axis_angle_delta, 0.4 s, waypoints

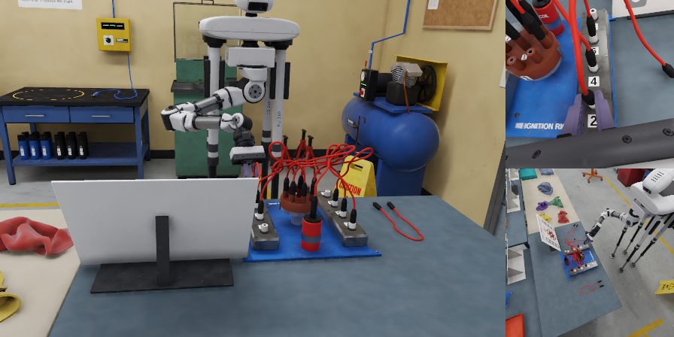R 762 -55 111, 68 13 -73, 18 -98 0, 16. Base. Camera 2011 -248 605, -93 14 -33, 14 99 4

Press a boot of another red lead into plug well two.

position: 0.2 0.0 -2.3; rotation: -0.43 0.83 -0.35 0.1; gripper: 0.0
